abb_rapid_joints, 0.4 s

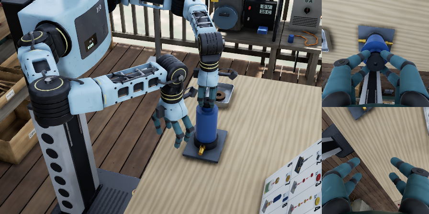R joints 98 55 -99 107 94 -86 82, 460 -221 253, 0 0 -100, 87 -50 0, 60, tips 19 -38 131, 19 38 131, -19 38 131, -19 -38 131. L joints 82 15 -87 79 82 -89 159, 503 22 208, 0 0 -100, 10 -100 0, 19, tips 19 18 132, 19 -17 132, -19 -18 132, -19 18 132. Torso joints 765. Base. Camera 739 -1009 1017, -29 73 -62, 94 34 -4
T_ROB_R: MoveAbsJ [97.9,54.6,-99.4,107.3,93.6,-85.9,82.0], vmax, fine, tool0;
T_ROB_R: g_MoveTo 59.7;
T_ROB_R: Set_thumb [18.7,-38.2,130.9];
T_ROB_R: Set_index [18.6,37.8,131.0];
T_ROB_R: Set_middle [-18.6,38.2,131.2];
T_ROB_R: Set_ring [-18.6,-38.3,131.3];
T_ROB_L: MoveAbsJ [82.0,15.4,-87.4,78.8,82.2,-89.0,159.0], vmax, fine, tool0;
T_ROB_L: g_MoveTo 18.9;
T_ROB_L: Set_thumb [18.5,17.6,131.6];
T_ROB_L: Set_index [18.6,-17.5,131.7];
T_ROB_L: Set_middle [-18.6,-17.9,131.8];
T_ROB_L: Set_ring [-18.6,17.9,131.7];
Set_torso [765.4];
Set_base [0.0,0.0,0.0];

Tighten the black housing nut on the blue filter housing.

T_ROB_R: g_MoveTo 60.1;
T_ROB_R: Set_thumb [18.7,-38.4,130.9];
T_ROB_R: Set_index [18.6,38.7,130.9];
T_ROB_R: Set_middle [-18.6,38.8,131.1];
T_ROB_R: Set_ring [-18.6,-39.0,131.2];
T_ROB_L: MoveAbsJ [82.2,15.3,-87.6,78.6,82.4,-88.9,135.2], vmax, fine, tool0;
T_ROB_L: g_MoveTo 0.6;
T_ROB_L: Set_thumb [18.8,9.3,127.6];
T_ROB_L: Set_index [18.6,-3.1,125.7];
T_ROB_L: Set_middle [-18.6,-2.1,125.6];
T_ROB_L: Set_ring [-18.6,3.5,125.6];
Set_base [-0.1,-0.1,0.0];
